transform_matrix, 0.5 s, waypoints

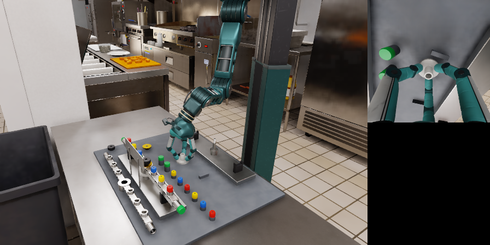R 334 363 37, 0 0 -100, -96 -28 0, 30, tips 0 -23 153, 20 11 152, -20 12 153. Base. Camera 396 1237 571, -7 -91 -41, -100 7 0
matrix: 0.277 -0.961 -0.002 0.334 -0.961 -0.277 0.004 0.363 -0.004 0.001 -1.000 0.037; gripper: 0.030; thumb: 0.000 -0.023 0.153; index: 0.020 0.011 0.152; middle: -0.020 0.012 0.153
base: 0.000 0.000 0.000

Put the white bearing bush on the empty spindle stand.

matrix: 0.277 -0.961 -0.002 0.334 -0.961 -0.277 0.004 0.363 -0.004 0.000 -1.000 0.037; gripper: 0.002; thumb: 0.000 -0.013 0.152; index: 0.013 0.007 0.153; middle: -0.011 0.006 0.152
